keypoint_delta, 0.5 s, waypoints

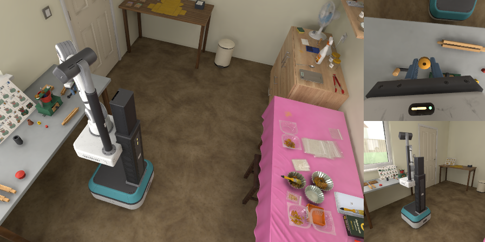R -757 1308 1342, 0 100 0, -11 1 -99, 29. Base. Camera 1441, 6 77 64, 100 -7 0

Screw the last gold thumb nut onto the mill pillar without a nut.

R434398499481500466518499532 B500500500
